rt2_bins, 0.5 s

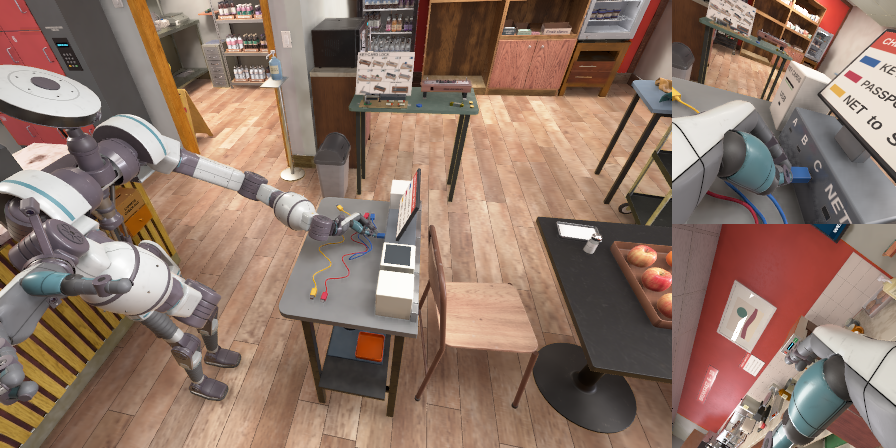R 603 -569 673, 99 -12 3, -13 -99 5, 119, tips 21 -14 152, 30 130 154, 6 130 155. L 875 329 61, 83 0 -56, 1 -100 1, 0, tips 21 -55 152, 24 -69 155, 9 -55 85. Base. Camera 993 -724 1023, -19 74 -65, 98 21 -6

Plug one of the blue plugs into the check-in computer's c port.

0 123 128 130 128 127 128 0 128 128 128 128 128 128 128 128 128 135 127 127 124 128 128 255 128 125 127 128 131 127 128 128 127 128 128 128
